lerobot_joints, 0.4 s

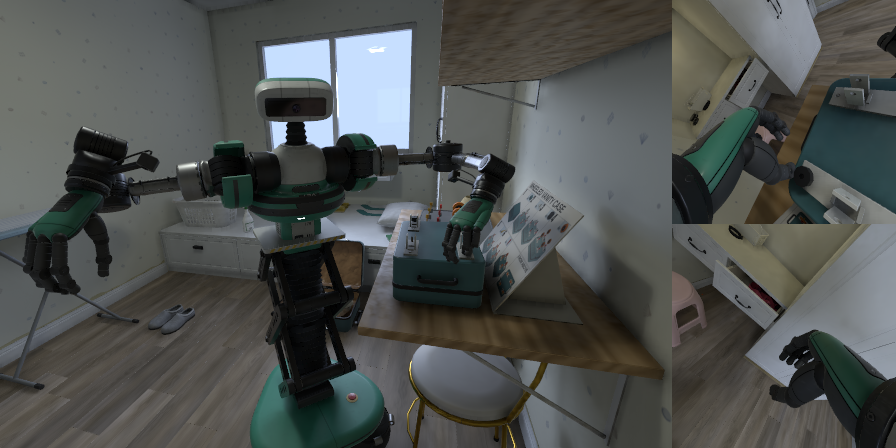R joints 132 98 -105 115 -114 87 -131, 423 -490 1116, 1 1 -100, 82 -57 0, 42, tips 15 18 125, 21 75 125, 4 76 125, -12 76 122, -28 78 109. L joints 98 70 -91 98 120 -68 -54, 476 249 1017, 0 0 -100, -22 98 0, 42, tips 10 -18 124, 24 -75 125, 7 -75 126, -10 -40 66, -22 -40 59. Torso joints 280. Base. Camera 1014 -315 1336, -87 39 -30, 42 91 -4
{"right_j1.pos": 132.0, "right_j2.pos": 98.0, "right_j3.pos": -104.9, "right_j4.pos": 115.2, "right_j5.pos": -113.7, "right_j6.pos": 87.5, "right_j7.pos": -131.2, "right_grip.pos": 44, "right_thumb_x.pos": 15.0, "right_thumb_y.pos": 18.3, "right_thumb_z.pos": 124.5, "right_index_x.pos": 21.0, "right_index_y.pos": 74.8, "right_index_z.pos": 124.8, "right_middle_x.pos": 4.1, "right_middle_y.pos": 75.8, "right_middle_z.pos": 125.0, "right_ring_x.pos": -12.4, "right_ring_y.pos": 76.3, "right_ring_z.pos": 121.8, "right_little_x.pos": -27.6, "right_little_y.pos": 77.8, "right_little_z.pos": 109.1, "left_j1.pos": 97.6, "left_j2.pos": 69.7, "left_j3.pos": -91.3, "left_j4.pos": 98.1, "left_j5.pos": 120.3, "left_j6.pos": -67.7, "left_j7.pos": -54.4, "left_grip.pos": 44, "left_thumb_x.pos": 9.7, "left_thumb_y.pos": -18.0, "left_thumb_z.pos": 123.8, "left_index_x.pos": 23.8, "left_index_y.pos": -75.4, "left_index_z.pos": 125.4, "left_middle_x.pos": 6.6, "left_middle_y.pos": -74.9, "left_middle_z.pos": 125.9, "left_ring_x.pos": -9.7, "left_ring_y.pos": -40.3, "left_ring_z.pos": 65.8, "left_little_x.pos": -21.6, "left_little_y.pos": -39.5, "left_little_z.pos": 59.2, "t1.pos": 280.5, "forward.pos": 0.0, "left.pos": 0.0, "turn_left.pos": 0.0}

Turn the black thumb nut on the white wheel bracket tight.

{"right_j1.pos": 132.0, "right_j2.pos": 97.9, "right_j3.pos": -104.9, "right_j4.pos": 115.3, "right_j5.pos": -113.7, "right_j6.pos": 87.6, "right_j7.pos": -131.1, "right_grip.pos": 44, "right_thumb_x.pos": 15.0, "right_thumb_y.pos": 18.7, "right_thumb_z.pos": 123.8, "right_index_x.pos": 21.0, "right_index_y.pos": 75.0, "right_index_z.pos": 124.8, "right_middle_x.pos": 4.1, "right_middle_y.pos": 75.9, "right_middle_z.pos": 125.0, "right_ring_x.pos": -12.5, "right_ring_y.pos": 76.5, "right_ring_z.pos": 121.7, "right_little_x.pos": -27.5, "right_little_y.pos": 77.6, "right_little_z.pos": 109.1, "left_j1.pos": 96.9, "left_j2.pos": 74.9, "left_j3.pos": -90.6, "left_j4.pos": 103.0, "left_j5.pos": 120.1, "left_j6.pos": -67.8, "left_j7.pos": -54.5, "left_grip.pos": 42, "left_thumb_x.pos": 16.1, "left_thumb_y.pos": -19.2, "left_thumb_z.pos": 124.5, "left_index_x.pos": 23.8, "left_index_y.pos": -74.8, "left_index_z.pos": 125.4, "left_middle_x.pos": 6.6, "left_middle_y.pos": -75.0, "left_middle_z.pos": 125.8, "left_ring_x.pos": -9.7, "left_ring_y.pos": -40.4, "left_ring_z.pos": 65.1, "left_little_x.pos": -21.3, "left_little_y.pos": -39.4, "left_little_z.pos": 58.6, "t1.pos": 280.5, "forward.pos": 0.0, "left.pos": 0.1, "turn_left.pos": 0.0}
